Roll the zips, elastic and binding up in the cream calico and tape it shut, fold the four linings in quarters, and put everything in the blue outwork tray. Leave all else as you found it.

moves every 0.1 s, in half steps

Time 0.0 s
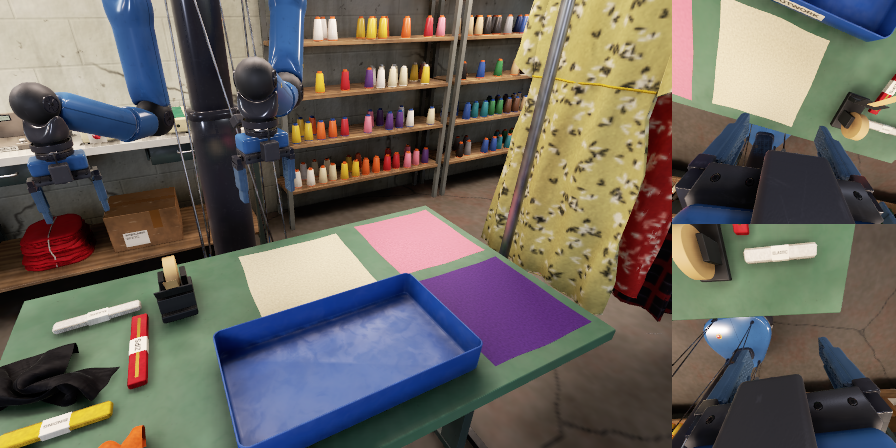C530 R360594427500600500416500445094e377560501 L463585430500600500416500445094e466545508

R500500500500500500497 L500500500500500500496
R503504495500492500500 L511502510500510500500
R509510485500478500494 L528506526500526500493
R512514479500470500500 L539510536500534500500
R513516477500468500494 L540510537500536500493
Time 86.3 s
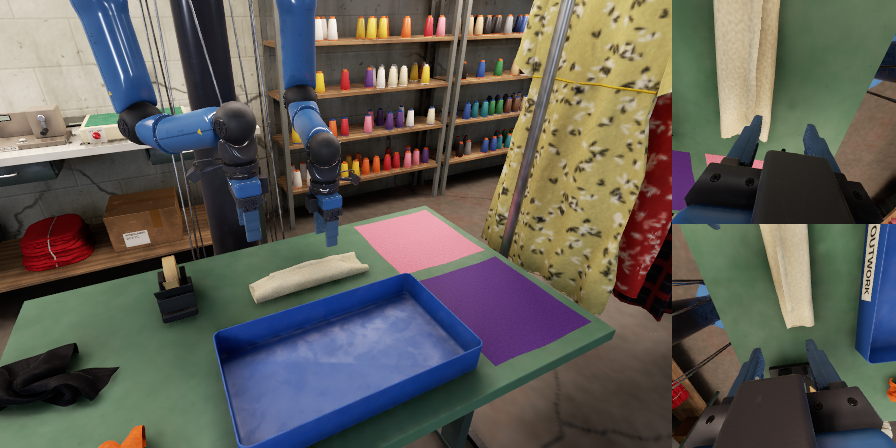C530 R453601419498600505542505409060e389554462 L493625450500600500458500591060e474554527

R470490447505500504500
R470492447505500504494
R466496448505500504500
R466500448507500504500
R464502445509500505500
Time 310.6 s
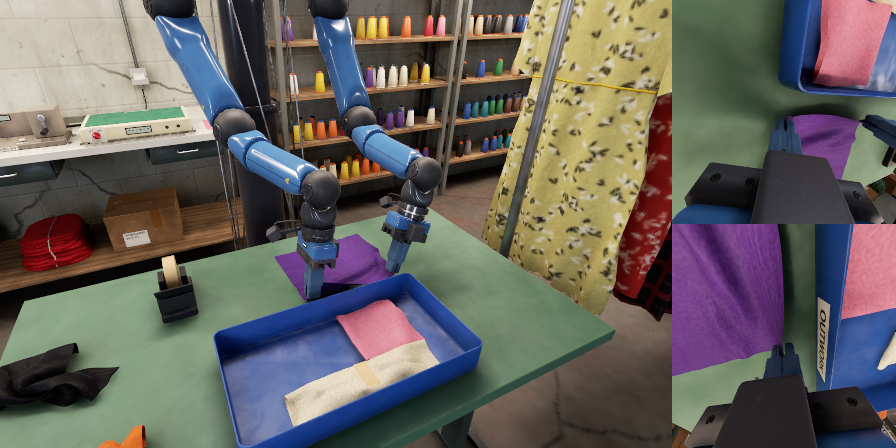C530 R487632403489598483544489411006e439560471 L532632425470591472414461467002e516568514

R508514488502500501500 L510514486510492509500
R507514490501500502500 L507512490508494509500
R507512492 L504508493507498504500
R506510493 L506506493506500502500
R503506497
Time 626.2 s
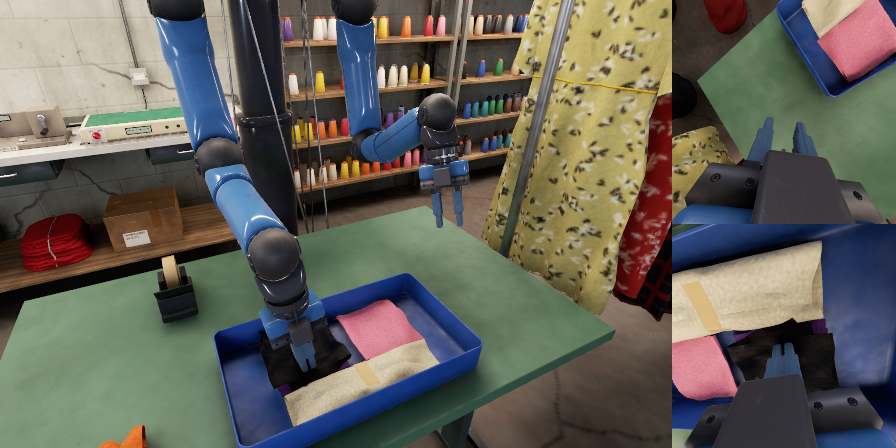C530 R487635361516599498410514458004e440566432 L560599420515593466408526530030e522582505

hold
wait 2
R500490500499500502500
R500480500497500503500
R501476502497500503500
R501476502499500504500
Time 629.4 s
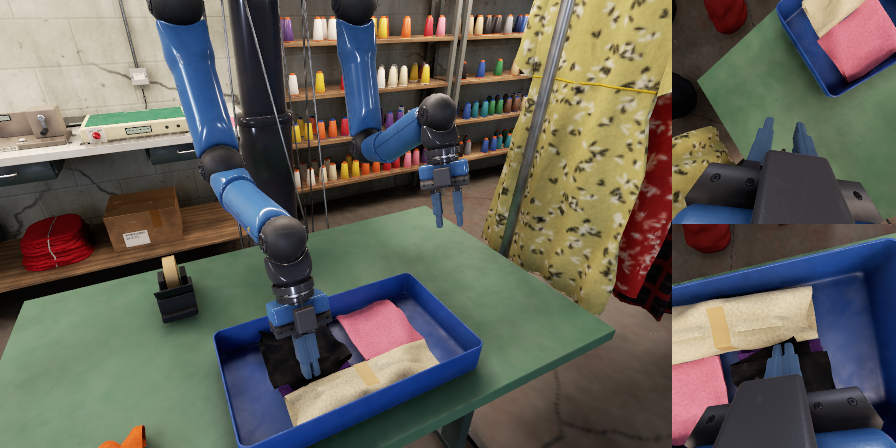C530 R489633354518591462409500458004e436574445 L560599420515593466408526530030e522582505

R483500495
R481500494
R481500494
R483500495
R483500495
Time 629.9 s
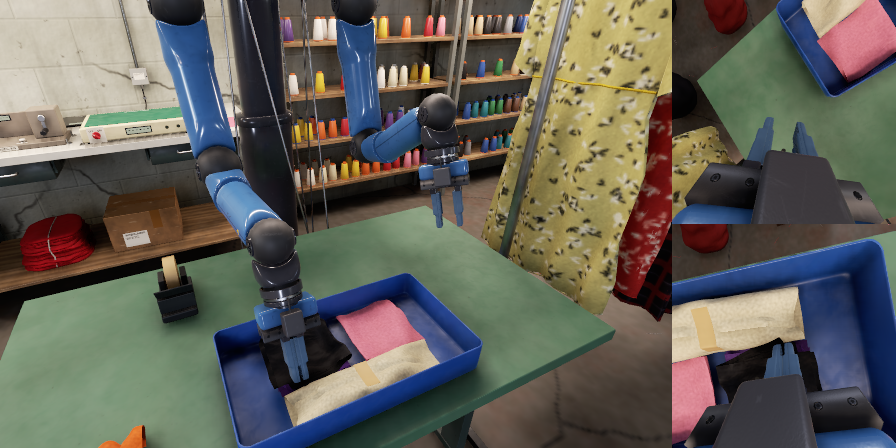C530 R484633353518591462409500458004e434575445 L560599421515593466408526530030e522582505

R485500495
R490500497
hold
hold
hold
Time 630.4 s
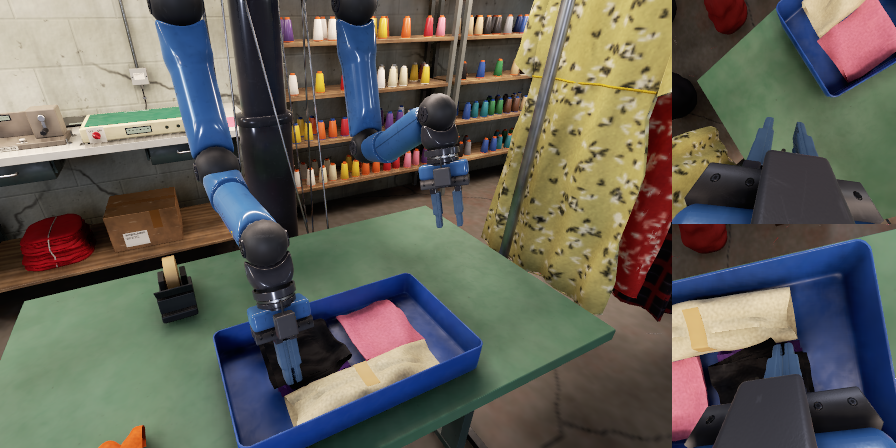C530 R482633352518591462409500458004e433575445 L560599421515593466408526530030e522582505

R499490504502500501500
R496480505506500502500
R494476505505500504500
R493474502505500504506
R491476501509500505500
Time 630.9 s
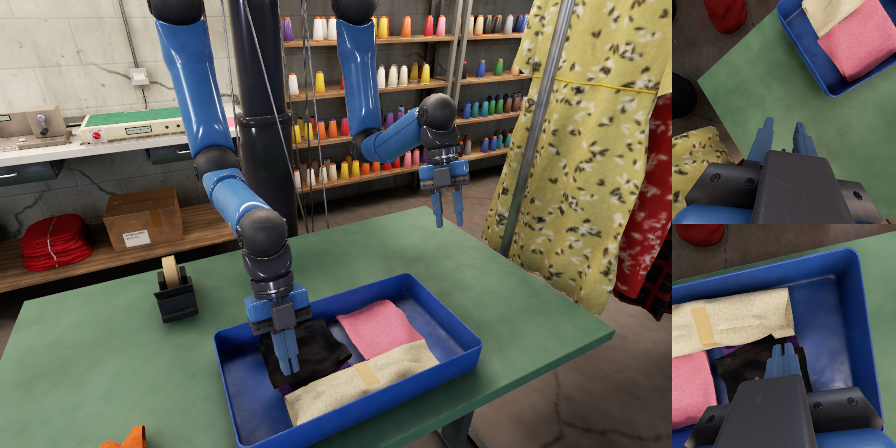C530 R480628353516593466409500458004e434575444 L560599421515593466408526530030e522582505

R490474499511500505511
R489472497511500503500
R485470495510500503515
R483470495509500505500
R481470494511500505505
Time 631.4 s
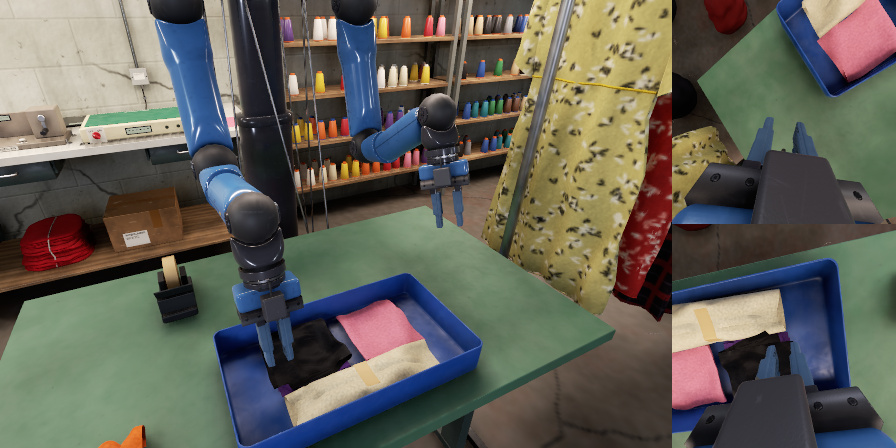C530 R477620352512596475409500458025e435572439 L560599420515593466408526530030e522582505

R478468491511500505500
R478470491511500505500
R487480494
hold
hold
hold
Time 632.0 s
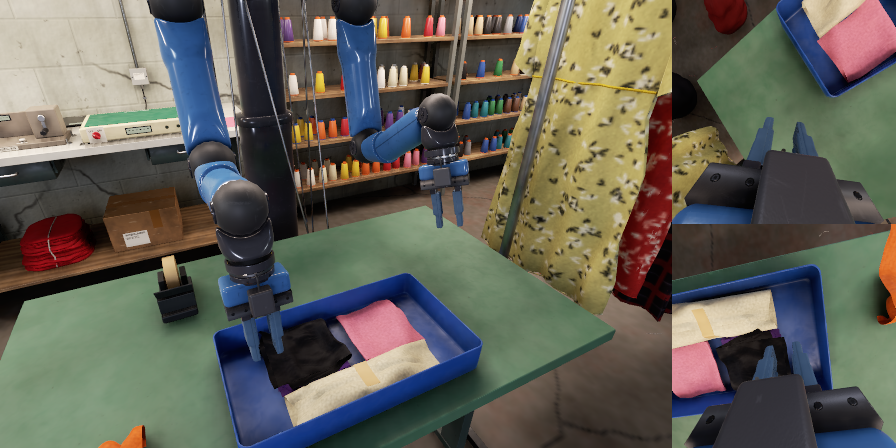C530 R473615350509598481409500458025e435569434 L560599420515593466408526530030e522582505

R518510510500500500495
R535522517
R538526518
R535526515
R532526512500500500495
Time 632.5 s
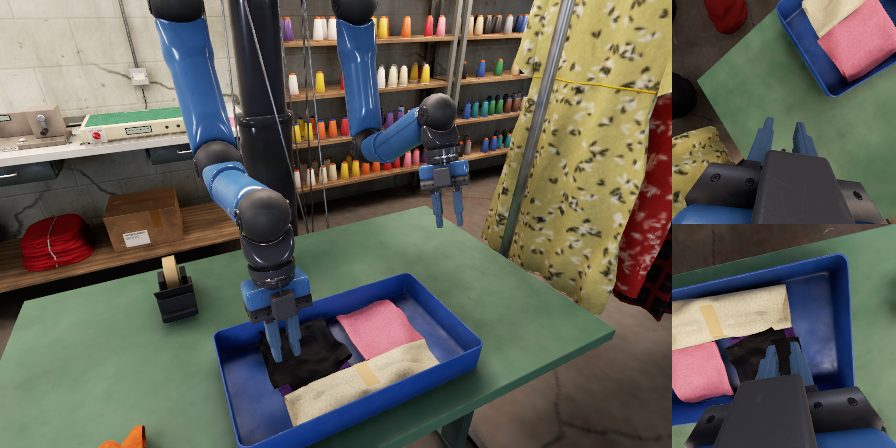C530 R481620354509598481409500458020e438569435 L560599420515593466408526530030e522582505

R526526510500500500495
R525528508500500500495
R522532505500500500495
R519530500500500500496
R514526496
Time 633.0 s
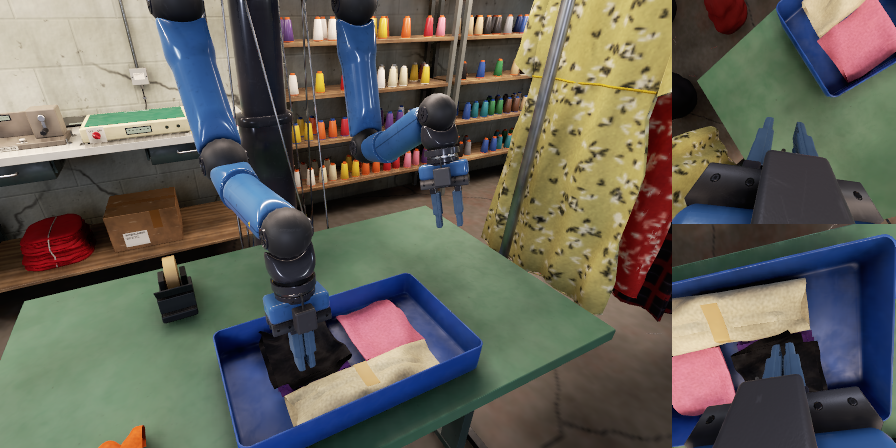C530 R487629355508598482409500458007e441567435 L560599421516593466408526530030e522582505

R508520494
R504514495
R504510495
R502508494
R502506494498500499503
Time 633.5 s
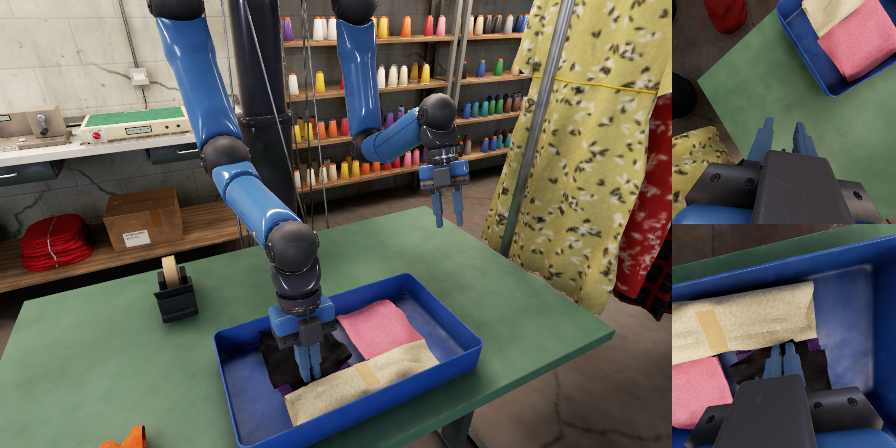C530 R489633354508598482409500458007e443565433 L560599421516593466408526530030e522582505

R502504494498500499503
R501502498500500500503
R500500500500500500497
R500500500500500500497
hold
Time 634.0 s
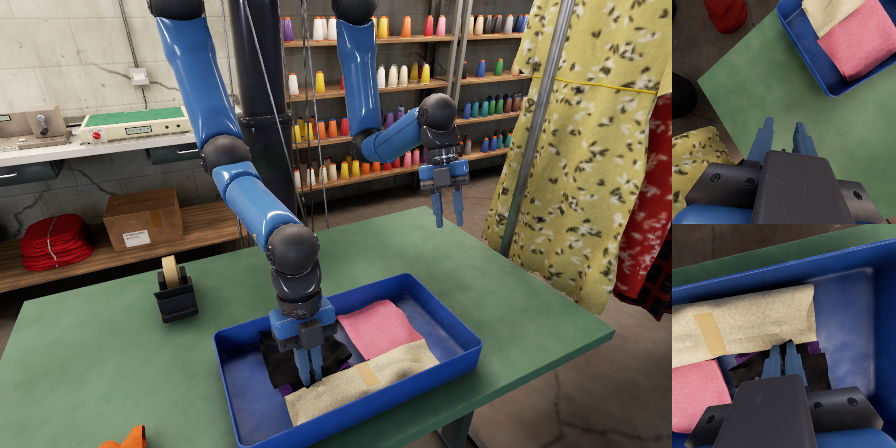C530 R489634353509598481409500458004e443565432 L560599421515593466408526530030e522582505

hold
R500500500500500500507
hold
hold
hold
R500502500
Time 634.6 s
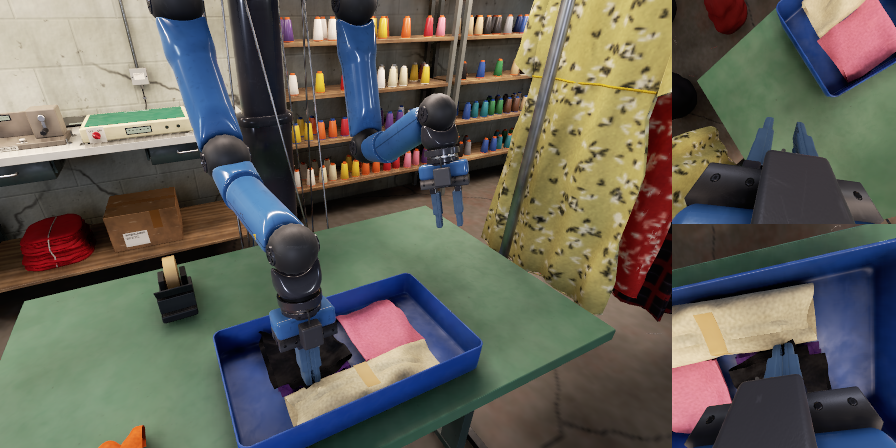C530 R489634353509598481409500458004e443565432 L560599421515593466408526530030e522582505

R500506500
R500506500
R498508499
R497508497
R493508496
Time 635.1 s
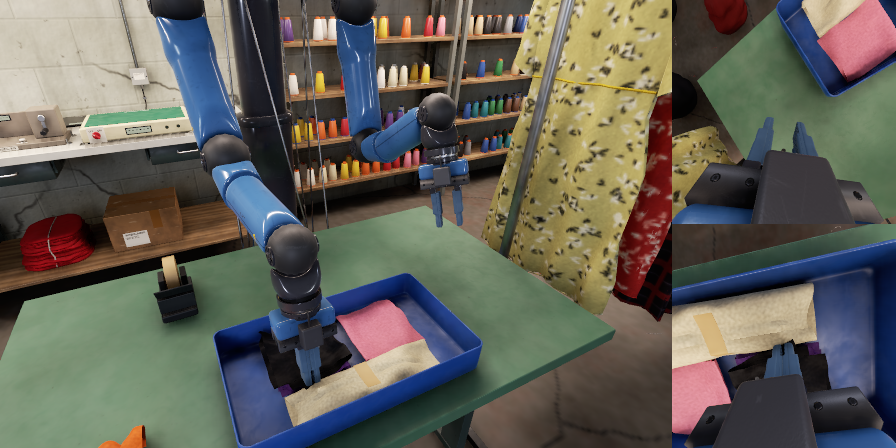C530 R489634352509598480409500458004e443565432 L560599421516593466408526530030e522582505

R489508497502500501500
R485508495
R481508494
R481508494
R486508498
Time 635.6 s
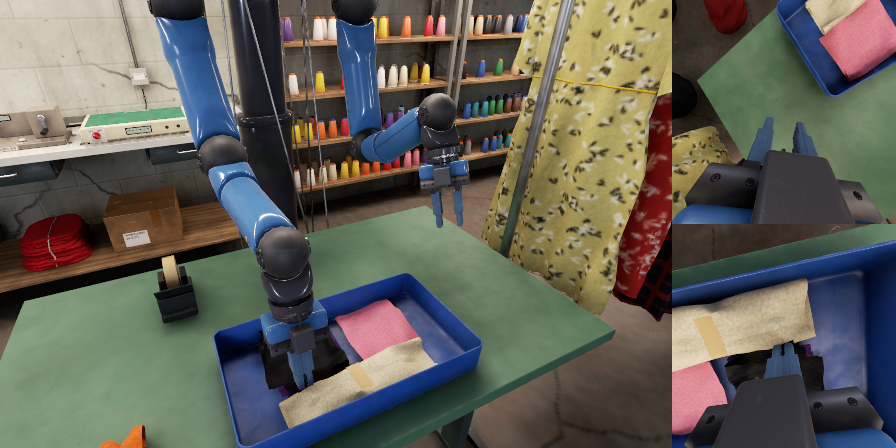C530 R486634351509598481409500458004e442565431 L560599421515593466408526530030e522582505

hold
R496508501
hold
R496506501
R495498503
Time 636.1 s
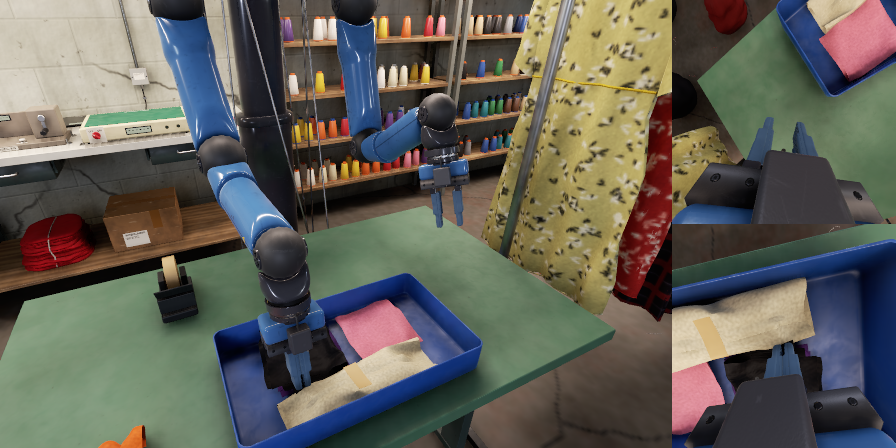C530 R485634351509598481409500458004e441565431 L560599421515593466408526530030e522582505

R497488503
R497480503
R498474506500500500509
R497472510502500501500
R497472511504500501518
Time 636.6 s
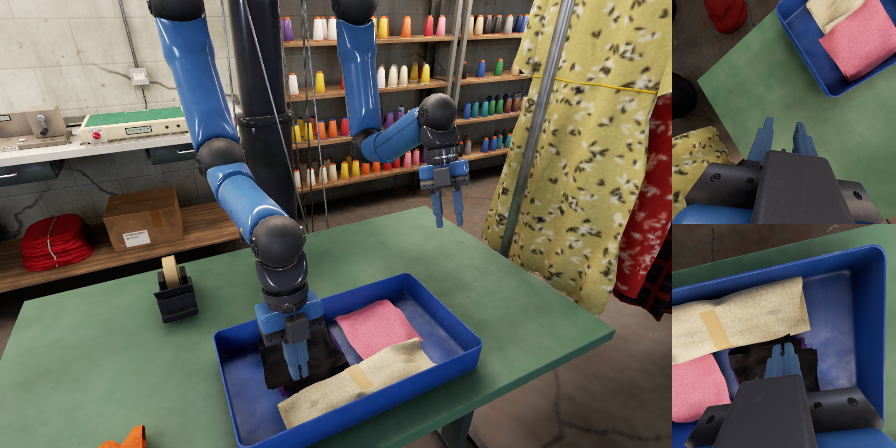C530 R484629352509598482409500458004e440567433 L560599420515593466408526530030e522582505

R496474513503500503500
R496472513503500503523
R495470515506500502500
R497468516506500502509
R497466518504500501500
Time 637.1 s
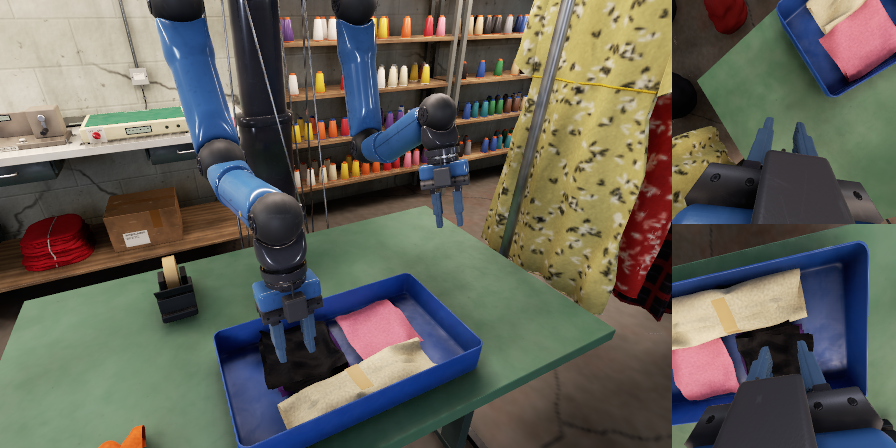C530 R483621356507599486409500458040e440568434 L560599420515593466408526530030e522582505

R496468520504500501500
R498480514
hold
hold
hold
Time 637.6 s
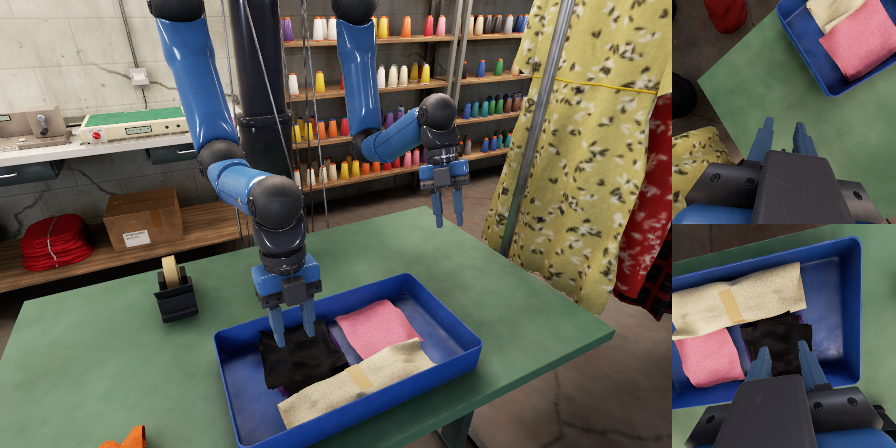C530 R483616359506599487409500458040e440569435 L560599421515593466408526530030e522582505

hold
hold
R481512494503500503495
R462524488505500504500
R458530487508500502500
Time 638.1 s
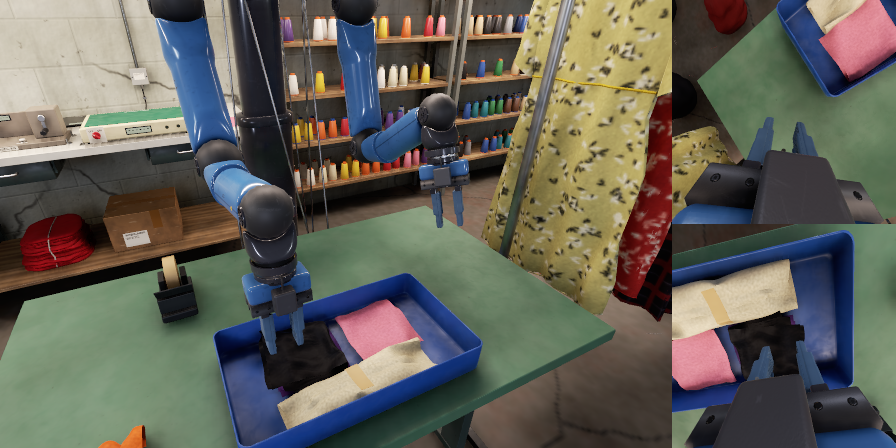C530 R478620357504599490409500458035e439568434 L560599421515593466408526530030e522582505

R461530490508500502495
R469528493505500504500
R476530495505500504495
R482532497506500502500
R486534498506500502495
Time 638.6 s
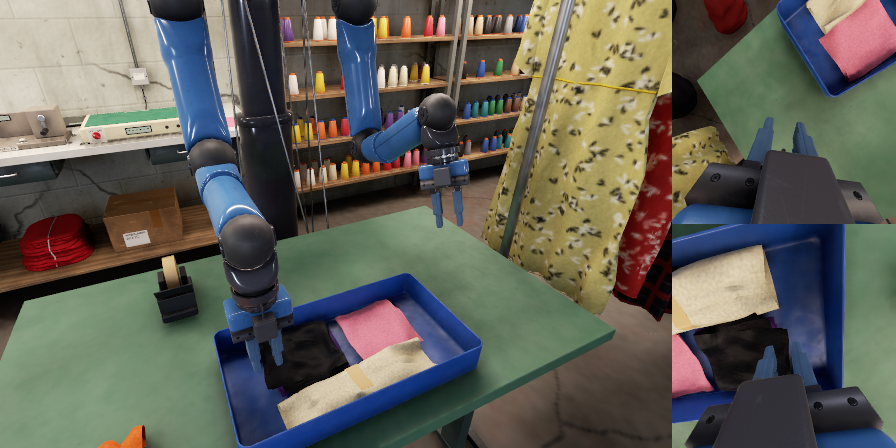C530 R470629356502600497409500458020e437567431 L560599421515593466408526530030e522582505

R488534498503500503500
R492530498503500503495
R496522499
R498516499500500500495
R499514502
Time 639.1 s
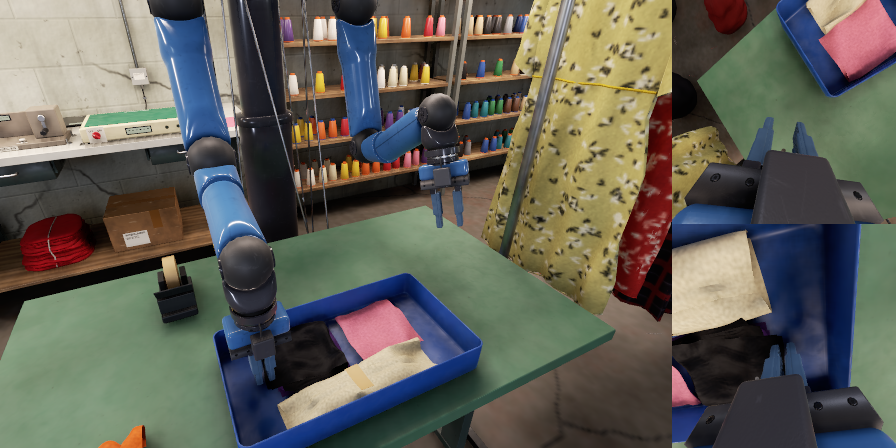C530 R469636355501600499409500458010e437565429 L560599420515593466408526530030e522582505

R499510502
R500506500
R500504500
hold
R500502500500500500503
R500502500500500500503
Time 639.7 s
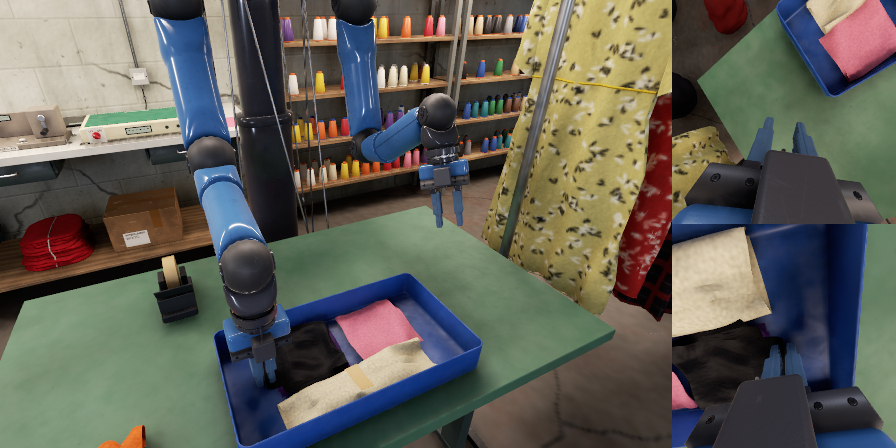C530 R469637355501600498409500458010e437565428 L560599421516593466408526530030e522582505

R500502500500500500503
R500502500500500500496
hold
hold
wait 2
R501502496
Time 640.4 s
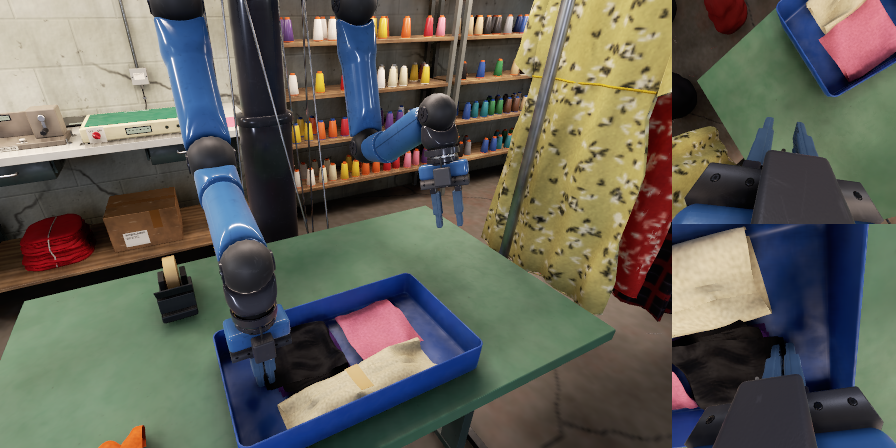C530 R469637355501600498409500458007e437565428 L560599421515593466408526530030e522582505

R505502491
R505502489
R506502487
R506502487
R507502490
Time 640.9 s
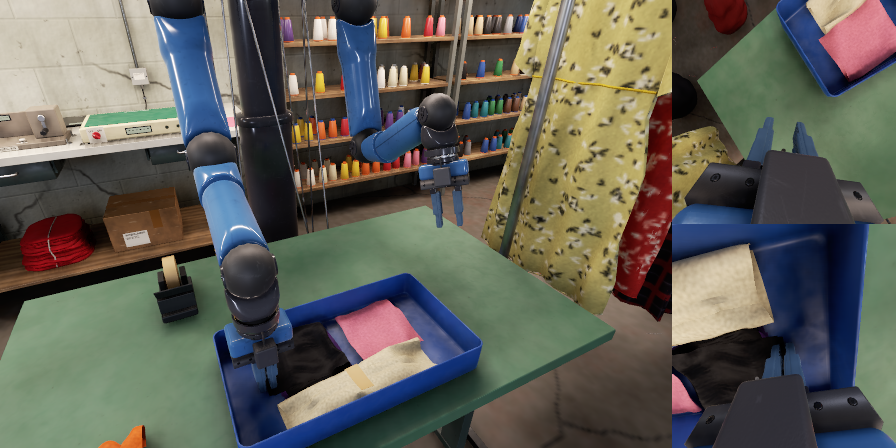C530 R470637352501600499409500458007e439561425 L560599421516593466408526530030e522582505

R507502490
R506502487
R506502487
R505502489
hold
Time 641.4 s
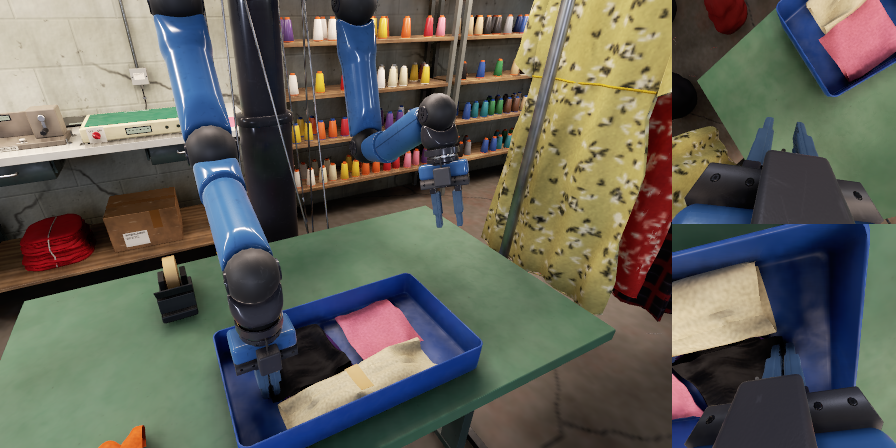C530 R472637349501600499409500458007e441557421 L560599421516593466408526530030e522582505

hold
hold
hold
R500494500
R498484499
R498478499
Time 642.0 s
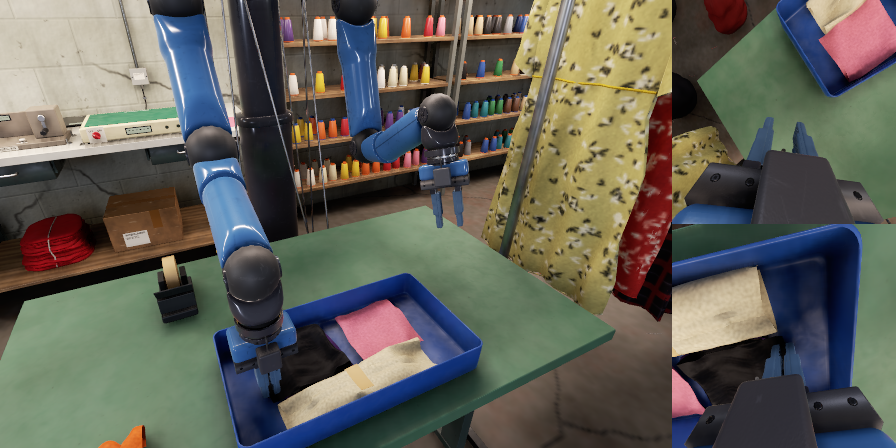C530 R472635349501600498409500458007e440558421 L560599420515593466408526530030e522582505

R495474503500500500503
R494470505496500499500
R494468505495500496506
R492466506495500496500
R489462507492500498509
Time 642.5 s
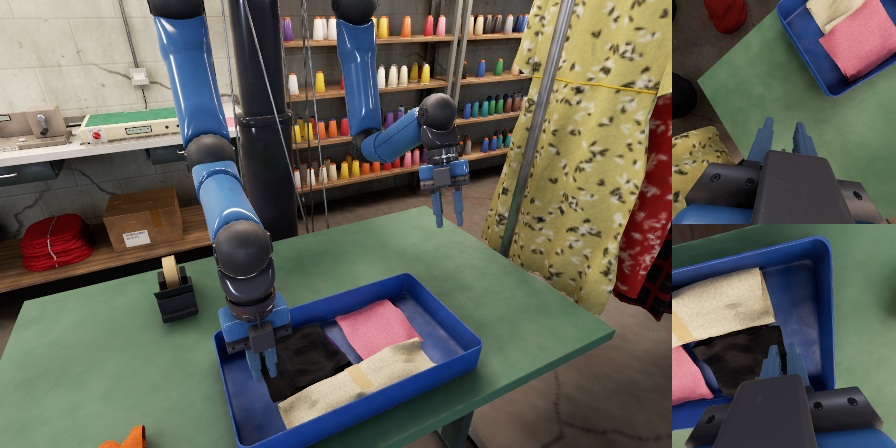C530 R470626350503600494409500458017e437563426 L560599421515593466408526530030e522582505

R486460510492500498500
R484456512493500496503
R483452514493500496500
R483454516494500498500
R489472509496500499500
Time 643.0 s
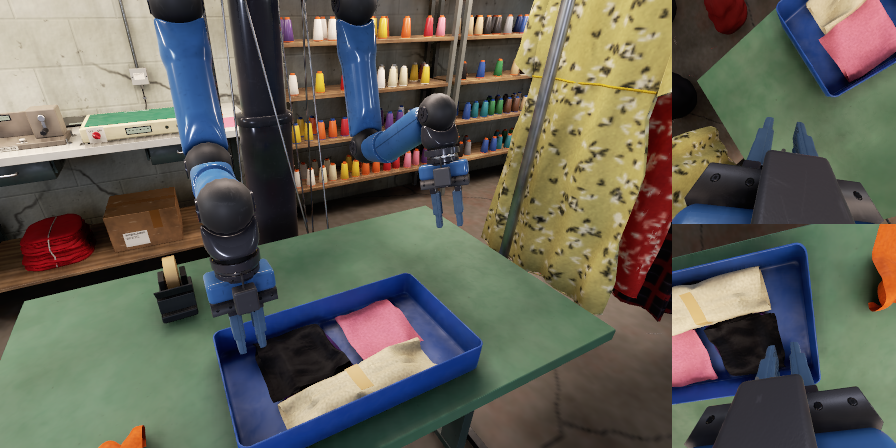C530 R466614354506599487409500458020e433570434 L560599421515593466408526530030e522582505

R495490503
hold
hold
hold
hold
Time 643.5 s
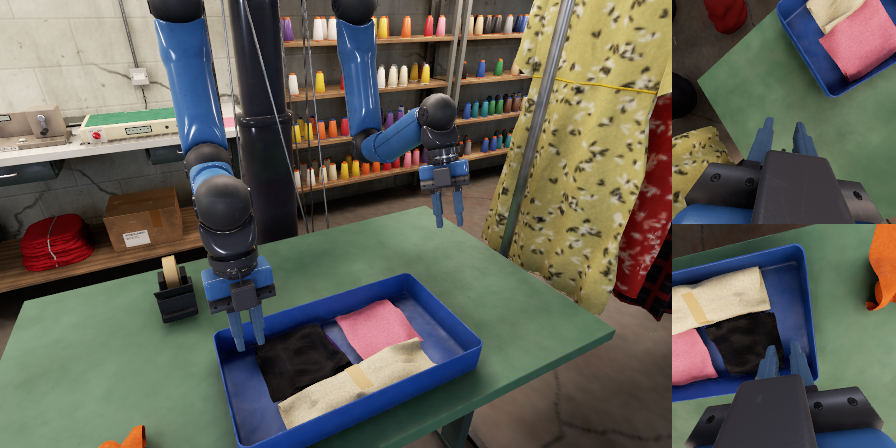C530 R466614354506599487409500458020e433570434 L560599420515593466408526530030e522582505

R500502500501486502503
R500506500501470504504
R499508502501464504500
R499510502501464504506
R501510502501464504500
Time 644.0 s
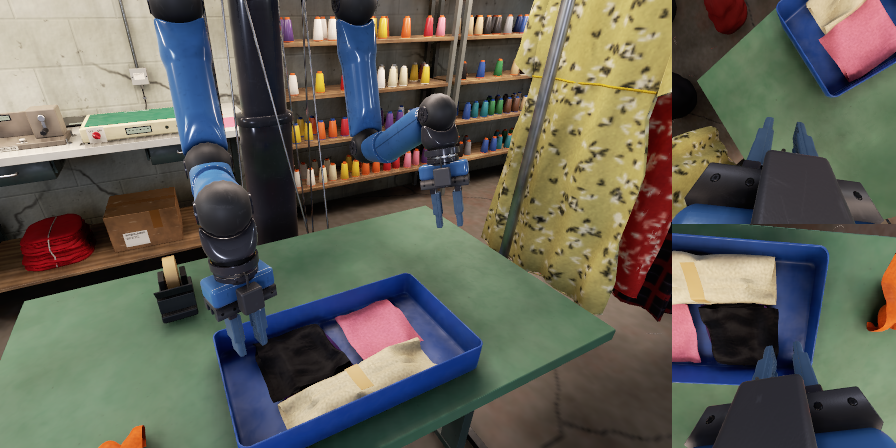C530 R466616354505599490425497434026e433569434 L560599420515593466408526530030e522582505

R501510502501466504500
R499510502501466504500
R500510500501464504503
R500510500499464504500
R501512502499466504500
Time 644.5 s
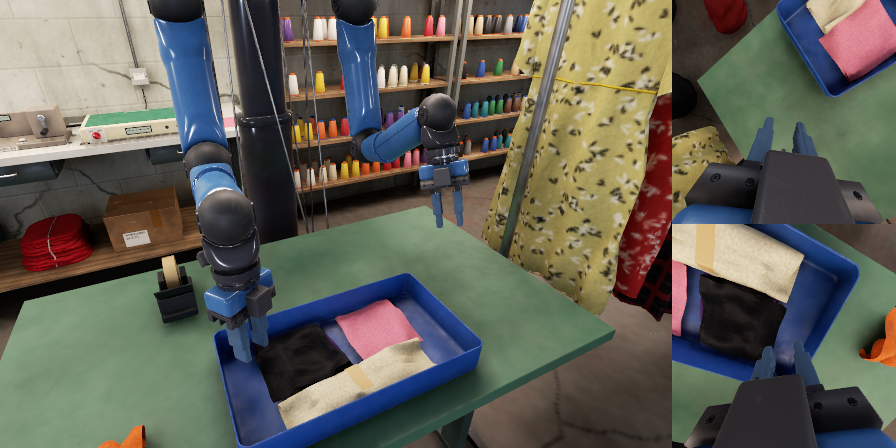C530 R466619354505600492451495413029e433569433 L560599420515593466408526530030e522582505

R501512502501466504500
R501512502501464504504
R499512502501464504500
R499514502501466504500
R501512502501468502500
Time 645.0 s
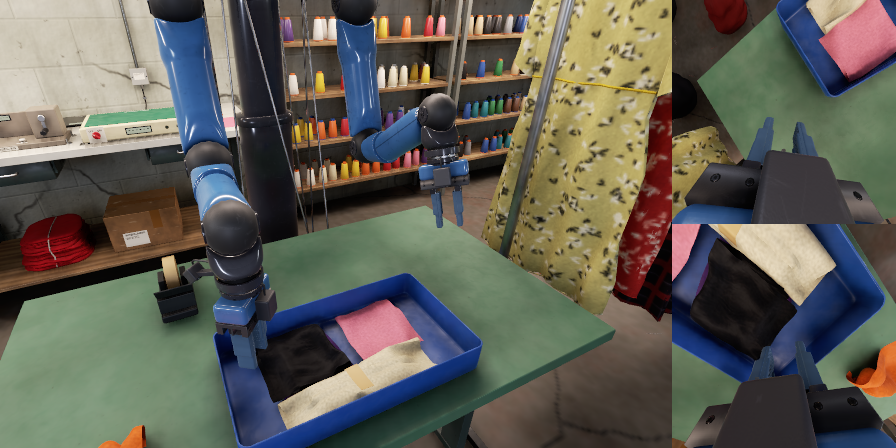C530 R466623355503600494483494402033e434568432 L560599420515593466408526530030e522582505

R503514503501468502500
R504516501501468502500
R503516503501468502500
R503516503501468502500
R503516503501470502500
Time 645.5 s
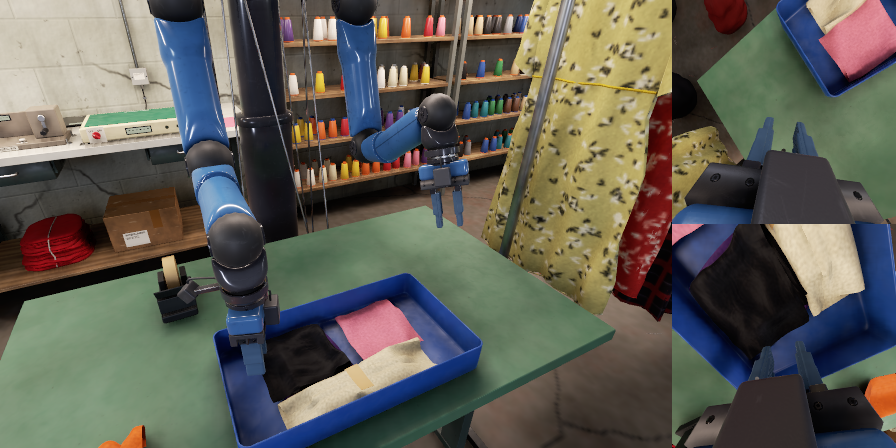C530 R467627356502600496514496401033e435568432 L560599420515593466408526530030e522582505

R503516503501470502500
R503518503501468502500
R503518503502468501500
R501518502502472501500
R501518502501482502500
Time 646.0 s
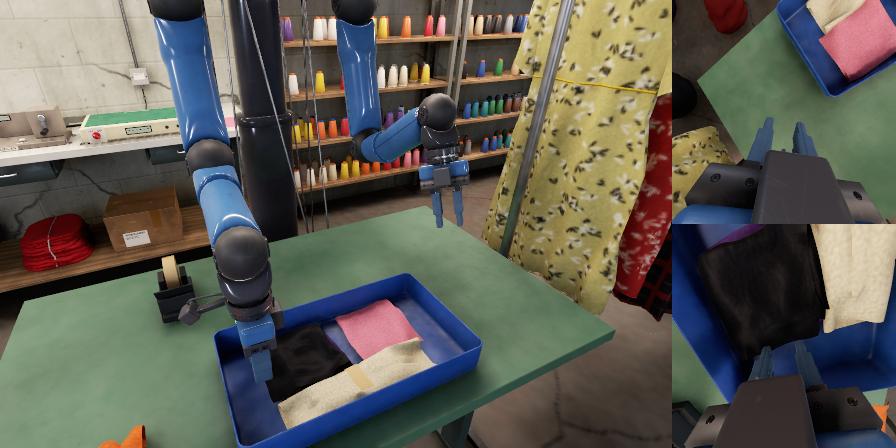C530 R468633356501600498541498409033e436567430 L560599420515593466408526530030e522582505

R502516501501494502500
R502516501502500501500
R500516500502500501500
hold
hold
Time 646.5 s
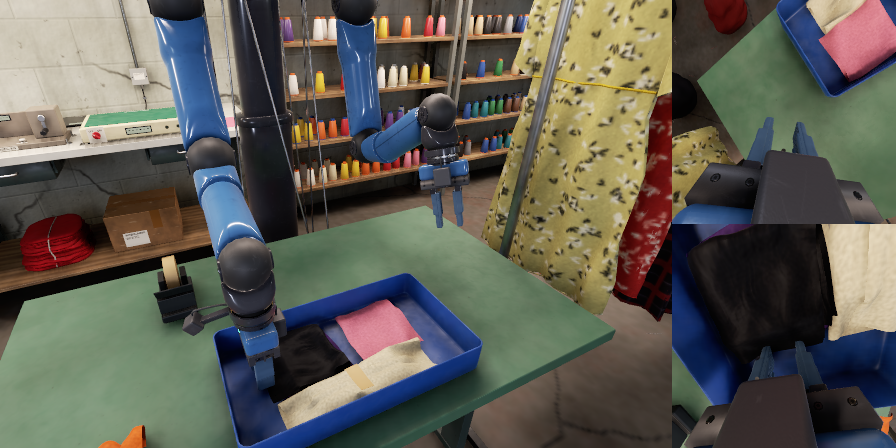C530 R468636356500600500542500409033e437565429 L560599420515593466408526530030e522582505

R499500502
hold
hold
hold
R500502500
R500504500
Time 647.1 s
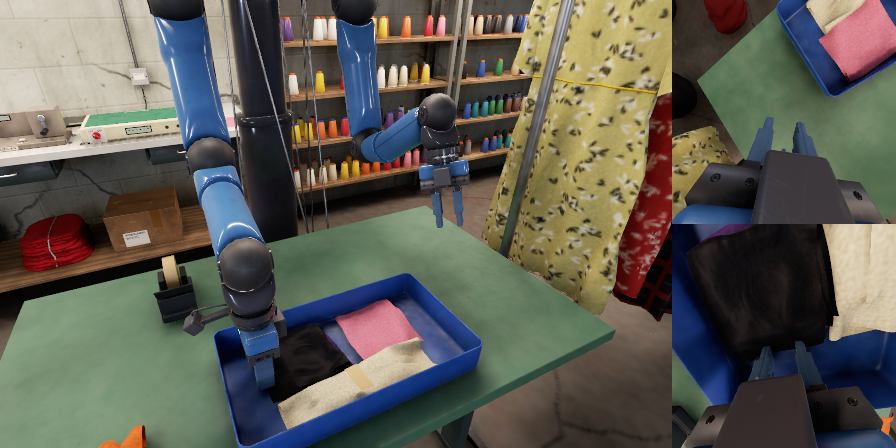C530 R468637356500600500542500409033e436565429 L560599420515593466408526530030e522582505

R502504501
R502504501
hold
R500504500
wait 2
R499504502500500500495
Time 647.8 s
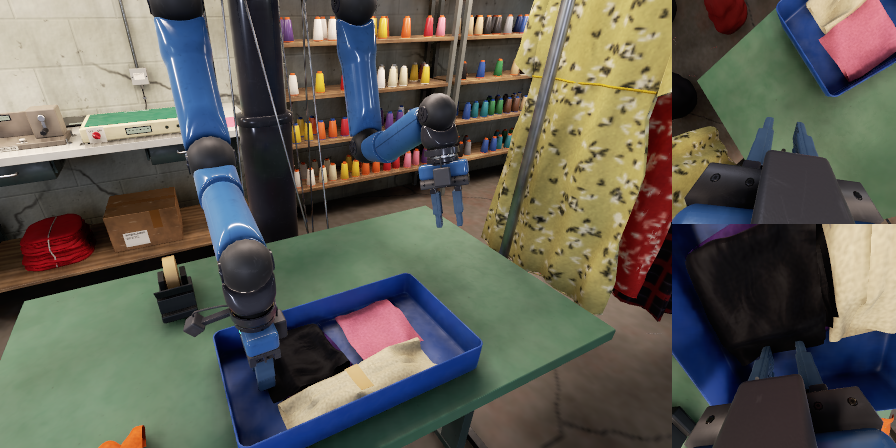C530 R468637356500600500542500409033e437565429 L560599421516593466408526530030e522582505

hold
R500504500500500500495
R500504500500500500495
hold
R500504500500502500495
